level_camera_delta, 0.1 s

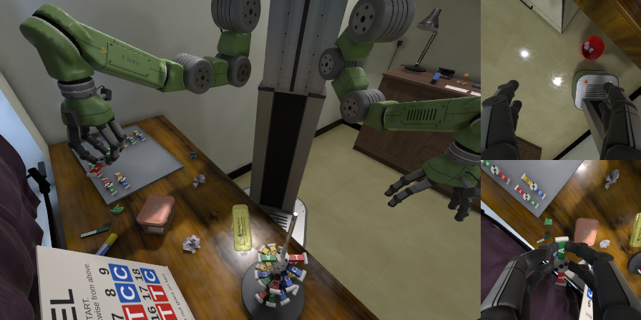R -317 332 421, -1 100 -4, 100 1 -2, 5, tips 18 -9 145, 18 12 146, -18 17 146, -18 -17 146. L 479 422 365, 0 100 0, -96 0 27, 126, tips 18 74 147, 18 -74 147, -18 -74 147, -18 74 147. Base. Camera 579, 2 63 78, 100 -3 0

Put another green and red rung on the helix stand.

R551480459499516499495t500523487i500466479m500466482r500533482 L500500500500500500500 B500500500
